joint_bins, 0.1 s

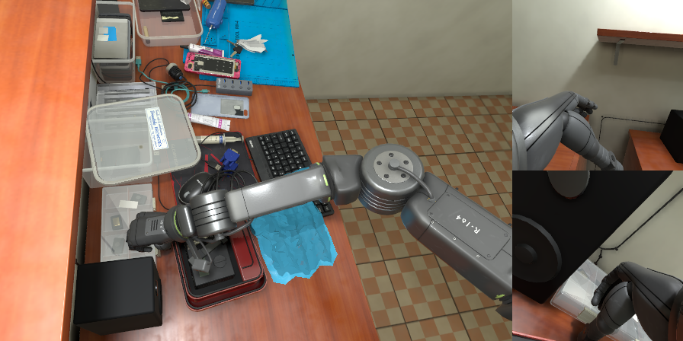R joints 68 65 -84 70 -113 28 -155, 624 -484 30, 19 -3 -98, 97 -12 19, 24, tips 7 -6 103, 18 29 87, 5 32 87, -9 30 85, -17 32 79. L joints 118 25 -110 135 37 -77 163, 455 -34 257, 40 -63 -66, -90 -41 -16, 81, tips 13 10 103, 18 -89 104, 3 -89 105, -11 -90 102, -24 -88 86. Torso joints 614. Camera 549 -256 725, -22 -47 -85, -97 17 16

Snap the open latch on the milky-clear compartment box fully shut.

128 128 128 128 128 128 128 0 128 133 128 128 128 128 129 127 127 128 128 128 128 128 128 128 128 128 128 128 128 128 255 128 128 128 128 128 128 128 128 128 128 128 128 128 128 128 128
